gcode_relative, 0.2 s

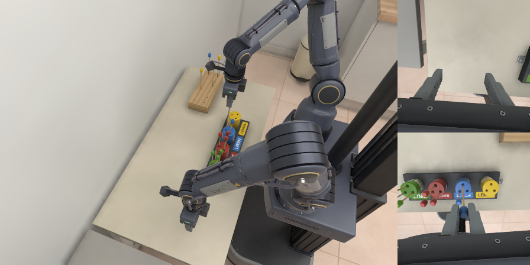R 376 -71 267, -1 -1 -100, 7 -100 1, 14. L 360 344 147, 0 0 -100, 0 -100 0, 70. Base. Camera 252 635 1023, 19 -56 -80, -94 -35 2

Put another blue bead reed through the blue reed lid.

T1 G91 G1 X0.0 Y0.2 Z-21.7 A0.0 B0.0 C0.0 S10.1
